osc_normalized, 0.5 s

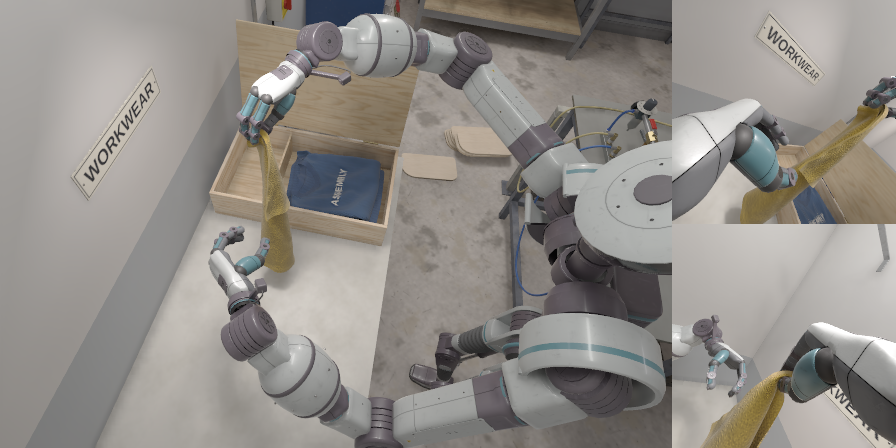R 770 -70 1467, 23 52 -82, 35 74 57, 0, tips 18 52 151, 25 70 154, 5 68 154. L 741 93 1293, -8 -94 -33, -100 8 1, 44, tips 22 -26 153, 30 -90 155, 6 -90 155. Base. Camera 459 533 2146, 10 -54 -84, -96 -28 6

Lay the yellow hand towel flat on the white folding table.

[0.000, 0.000, 0.000, 0.000, 0.000, 0.000, 1.00, 0.000, 0.000, 0.000, 0.000, 0.000, 0.000, 0.000, 0.000, 0.000, -0.020, -0.267, -0.033, 0.026, -0.003, -0.132, 0.31, 0.001, -0.016, 0.000, 0.000, 0.009, 0.000, 0.000, 0.007, 0.000, 0.000, 0.000, 0.000]
